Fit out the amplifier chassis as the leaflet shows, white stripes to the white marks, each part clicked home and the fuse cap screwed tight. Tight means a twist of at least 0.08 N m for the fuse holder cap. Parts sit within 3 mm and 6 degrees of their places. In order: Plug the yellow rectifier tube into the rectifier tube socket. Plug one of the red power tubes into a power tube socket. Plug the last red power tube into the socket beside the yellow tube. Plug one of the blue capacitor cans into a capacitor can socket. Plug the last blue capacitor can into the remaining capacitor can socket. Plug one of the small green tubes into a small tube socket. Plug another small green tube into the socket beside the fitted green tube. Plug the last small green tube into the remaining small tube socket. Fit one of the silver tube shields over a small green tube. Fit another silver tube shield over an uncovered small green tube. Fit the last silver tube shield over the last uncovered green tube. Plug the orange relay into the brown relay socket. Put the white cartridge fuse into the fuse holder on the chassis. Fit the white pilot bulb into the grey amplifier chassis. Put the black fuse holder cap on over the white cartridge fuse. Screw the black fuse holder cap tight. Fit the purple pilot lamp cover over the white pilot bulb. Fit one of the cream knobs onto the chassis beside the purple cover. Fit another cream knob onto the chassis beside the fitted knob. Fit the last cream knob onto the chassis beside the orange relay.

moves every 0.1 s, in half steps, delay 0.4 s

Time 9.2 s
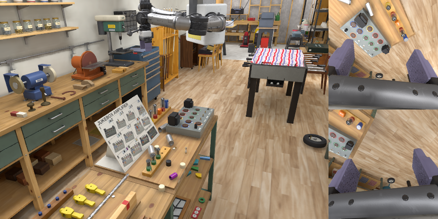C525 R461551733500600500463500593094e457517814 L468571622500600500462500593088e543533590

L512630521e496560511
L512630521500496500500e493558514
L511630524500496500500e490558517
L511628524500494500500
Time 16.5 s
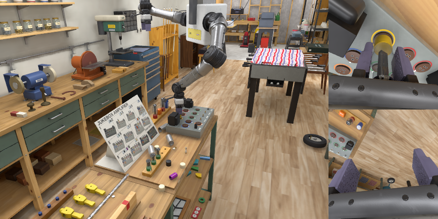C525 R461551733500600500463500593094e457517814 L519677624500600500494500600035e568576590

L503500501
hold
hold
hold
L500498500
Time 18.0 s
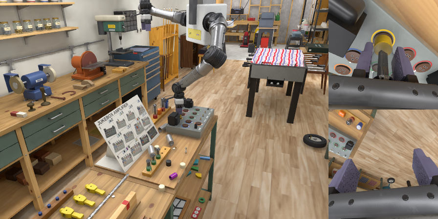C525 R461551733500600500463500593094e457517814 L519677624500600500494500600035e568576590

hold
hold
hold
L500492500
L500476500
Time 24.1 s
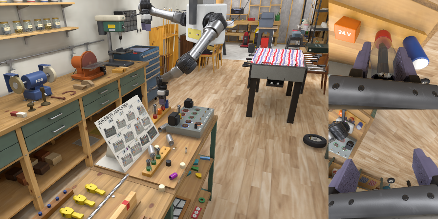C525 R461551733500600500463500593094e457517814 L490680678500600500527500596041e531592621

L626468433502454499500e616480422
L623482437502454499500e618480435
L611496444500458500500
L577512461500468500500
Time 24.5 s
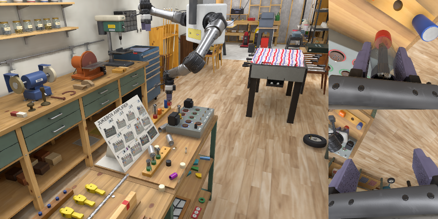C525 R461551733500600500463500593094e457517814 L506668670499600500502500600041e541587608

L541524480500480500500
L514520492
hold
hold
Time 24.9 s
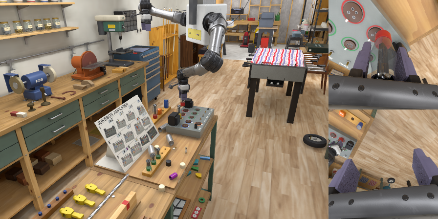C525 R462551733500600500463500593094e457517814 L531666657499600500469499595041e568583593

hold
L498504501
L498506501
L500508500500498500500
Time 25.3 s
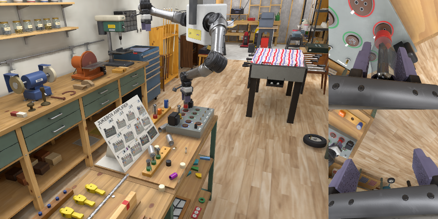C525 R461551733500600500463500593094e457517814 L533668656499600500466499594041e570584593

L500508500
L500510500
L500512500
L500514500
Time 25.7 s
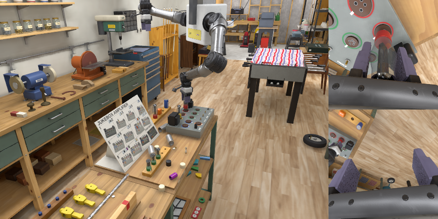C525 R461551733500600500463500593094e457517814 L533669656499600500466500594041e570584594

L500520500
L501526502498502501500
L503534501
L505536502
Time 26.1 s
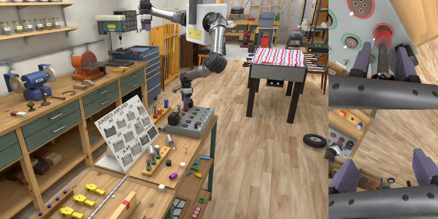C525 R461551733500600500463500593094e457517814 L533670656499600500465500594041e570585594

L507530501
hold
hold
L503510501
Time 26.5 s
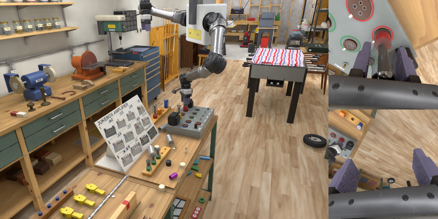C525 R461551733500600500463500593094e457517814 L532673656498600500464500593041e570586595

L503502501
L503500501
hold
hold
hold
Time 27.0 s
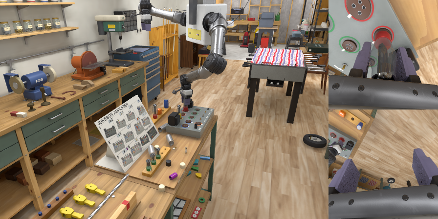C525 R461551733500600500463500593094e457517814 L533673656498600500464500593041e570586595

L500498500
L500496500
hold
hold
L500496500499502498514
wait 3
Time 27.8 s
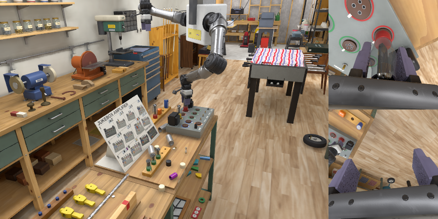C525 R461551733500600500463500593094e457517814 L533673656498600500464499593041e571586595

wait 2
L500494500
L500478500e497486493
L500460500e499478487
L500446500e502474484
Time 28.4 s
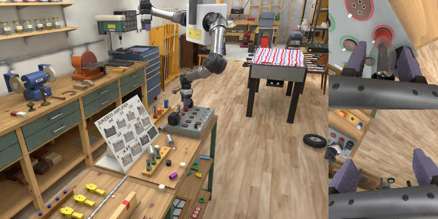C525 R461551733500600500463500593094e457517814 L533673656499600500465500594055e570586595

L499440498
L497436499500498500500
L472444497500492500500
L433456492500484500500
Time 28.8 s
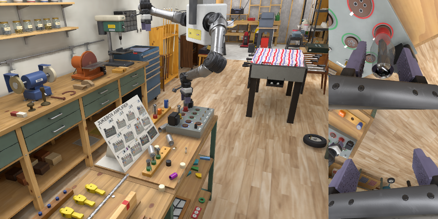C525 R461551733500600500463500593094e457517814 L533668656499600500465500594055e570584594

L395474490500478500500e439490510
L374492488501476497500
L363508486501474497500
L363518486500472500500
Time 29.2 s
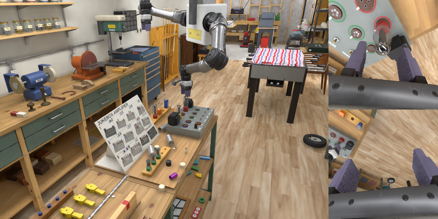C525 R461551733500600500463500593094e457517814 L531656655499600500463500593055e570579591

L369526486500472500500
L381536487500474500500e430520549
L406542489500480500500e441518546
L445540494501486502500
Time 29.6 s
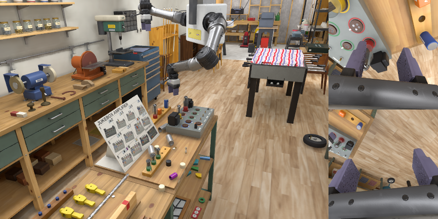C525 R461551733500600500463500593094e457517814 L507653653500600500448500585055e556578595

L479532496501492502500
hold
L499506498498500501500
hold
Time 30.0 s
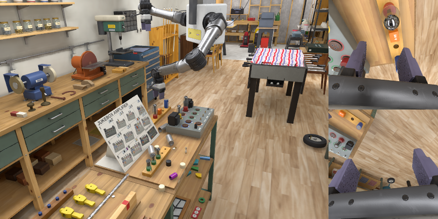C525 R461551733500600500463500593094e457517814 L482660650501600500434500575055e542583604

hold
L493506494
L487514486
L485528485
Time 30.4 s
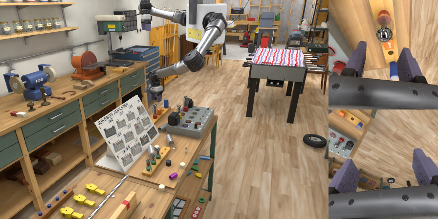C525 R461551733500600500463500593094e457517814 L479664650500600500431500572055e540585607

L491540489
L496546495
L497548499
L500550500
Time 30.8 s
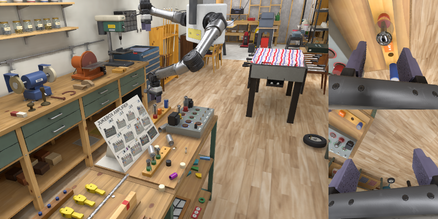C525 R461551733500600500463500593094e457517814 L478665648500600500431500572055e540585607

L501550502
L502544499
L500534500e492510517
L499518498e492504508
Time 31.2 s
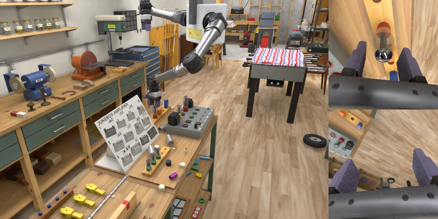C525 R461551733500600500463500593094e457517814 L476674647500600500431500572055e539589611

hold
hold
L500500500500500500460
L498500501500500500460
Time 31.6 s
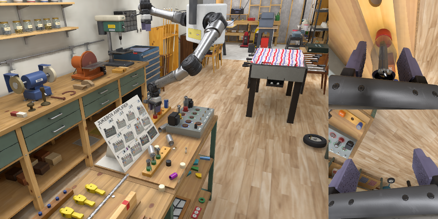C525 R461551733500600500463500593094e457517814 L477684647500600500431500572055e538593616

L500500500500500500460
hold
L500500500500500500460
L500500500500500500460
L500500500500500500490
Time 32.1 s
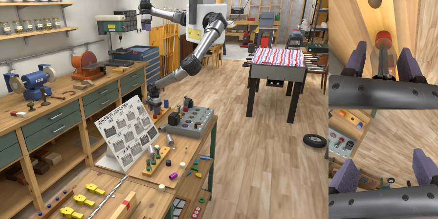C525 R461551733500600500463500593094e457517814 L476684647500600500431500572055e537593616

L500500500500500500490
L500500500500500500490
hold
hold
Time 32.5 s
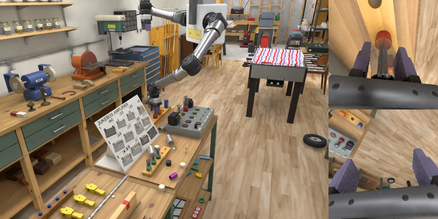C525 R461551733500600500463500593094e457517814 L476684647500600500431500572041e538593616

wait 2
L500486500
L503468501
L518448496500504500500
L542440492500508500500
L583440485500512500500
L617446483500514500500e582460424
L637458479499516498500e595458427
L640468480501518497500e597460437
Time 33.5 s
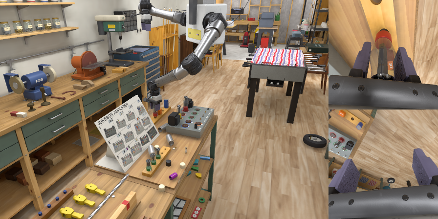C525 R461551733500600500463500593094e457517814 L478678647500600500432500573041e539591612

L637482479501516497500e598466450
L627496481499514498500e590474462
L590514486499512498500e562488481
L548524494500508500500e531500495
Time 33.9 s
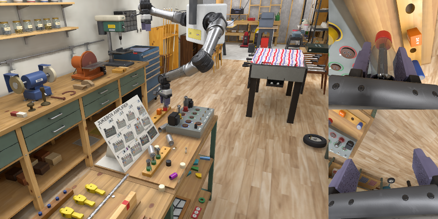C525 R461551733500600500463500593094e457517814 L499667644499600499439500579041e555583598

L517520499
hold
hold
hold
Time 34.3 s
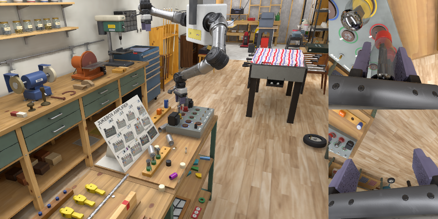C525 R462551733500600500463500593094e457517814 L525666640500600499448501586041e573578590

L499502498
L499506498
L500508500
L498508501
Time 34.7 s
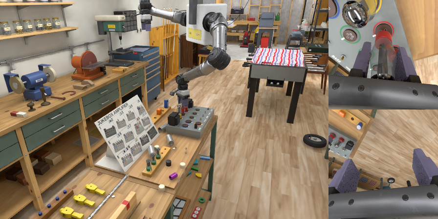C525 R461551733500600500463500593094e457517814 L526668640500600499449501586041e574578590

L500510500
L500512500502500499500
L501514502
L501518502
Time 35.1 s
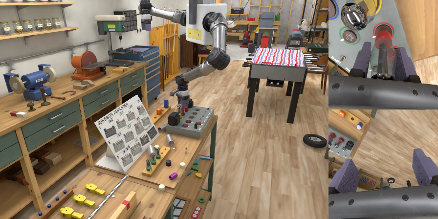C525 R461551733500600500463500593094e457517814 L526670640500600499449501586041e573579590

L501526502
L503532503500502500500
L506536504
L511538506
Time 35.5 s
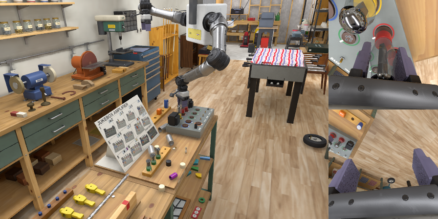C525 R461551733500600500463500593094e457517814 L526670639501600500449501586041e573579591

hold
L503516501
L503508501
L503500501
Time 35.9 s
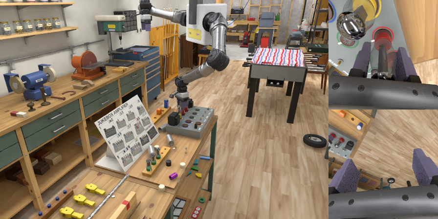C525 R461551733500600500463500593094e456517814 L525673639500600500447500585041e573580591

L502498499
hold
hold
L500498500
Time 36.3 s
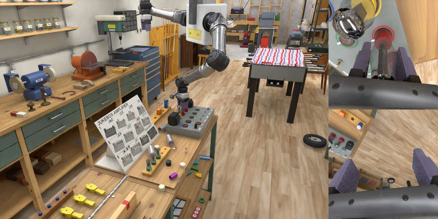C525 R461551733500600500463500593094e457517814 L526673640500600500448500585041e573581592

hold
L500496500
hold
hold
L500498500500504500514
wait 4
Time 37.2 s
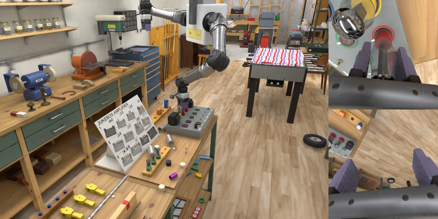C525 R461551733500600500463500593094e457517814 L526673640500600500448500585041e573581592

hold
L500492500
L500476500
L500460500
L499448498
